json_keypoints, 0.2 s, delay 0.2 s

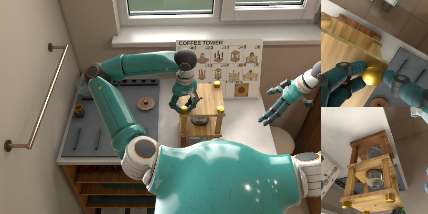R 328 -171 1133, 14 53 -84, -97 24 0, 126, tips 0 -75 146, 12 74 147, -12 74 147. L 318 128 1108, 4 1 -100, -51 86 -1, 19, tips 0 18 145, 12 -18 146, -12 -18 147. Base. Camera -471 95 1971, 67 10 -74, 11 -99 -4
{"right": {"points": [311.7, -234.7, 1233.5, 398.8, -188.9, 1133.3, 257.1, -153.5, 1132.6], "thumb": [0.0, -74.9, 145.6], "index": [11.5, 73.7, 146.7], "middle": [-11.5, 73.7, 146.7]}, "left": {"points": [313.4, 127.4, 1227.6, 307.9, 145.2, 1107.5, 327.7, 111.3, 1107.9], "thumb": [0.0, 18.5, 145.2], "index": [11.5, -17.8, 146.3], "middle": [-11.5, -17.9, 146.8]}, "base": [0.0, 0.0, 0.000]}

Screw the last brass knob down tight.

{"right": {"points": [311.6, -234.8, 1233.4, 398.8, -189.0, 1133.2, 257.0, -153.6, 1132.6]}, "left": {"points": [316.2, 122.8, 1227.9, 293.9, 128.9, 1107.8, 341.0, 123.6, 1108.1], "thumb": [0.0, 23.4, 145.4], "index": [11.5, -22.4, 146.4], "middle": [-11.5, -22.6, 147.0]}, "base": [0.0, 0.1, 0.000]}
